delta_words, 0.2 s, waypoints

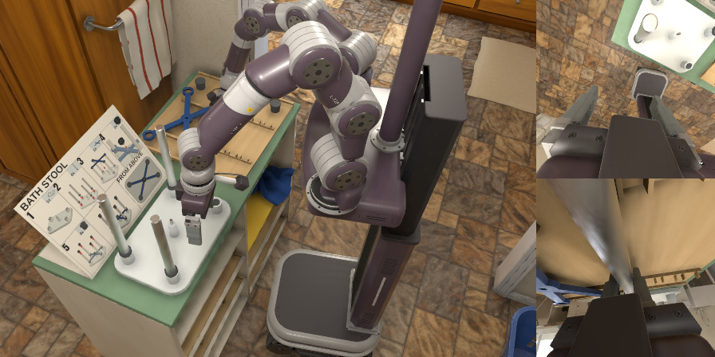R -162 1217 1194, -25 83 -50, 90 1 -44, 26. L -139 888 596, -5 100 -5, 16 5 98, 94. Base. Camera 2051, 1 78 63, 100 -1 0

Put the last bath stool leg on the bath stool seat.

R up 28 near 4 ccw 2 tipleft 1 close 26 L right 0 B500500500
